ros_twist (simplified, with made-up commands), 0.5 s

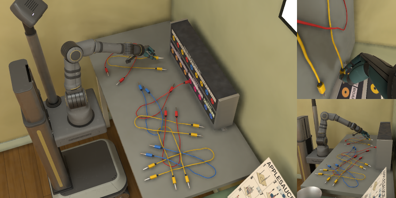R 546 142 57, 63 -35 -69, 47 88 -2, 2, tips 13 28 104, 13 49 105, 5 37 54. Base. Camera 3 -1335 1580, 20 61 -77, 94 -34 -2

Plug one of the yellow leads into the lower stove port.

twist: {linear: {x: -0.037, y: -0.103, z: 0.056}, angular: {x: -0.36, y: 0.13, z: 0.44}}
gripper: {position: 0.000}
thumb: {thumb_x: 0.000, thumb_y: 0.000, thumb_z: 0.000}
index: {index_x: 0.000, index_y: 0.000, index_z: 0.000}
middle: {middle_x: 0.000, middle_y: 0.000, middle_z: 0.000}
cmd_vel: {linear: {x: 0.000, y: 0.000}, angular: {z: 0.000}}
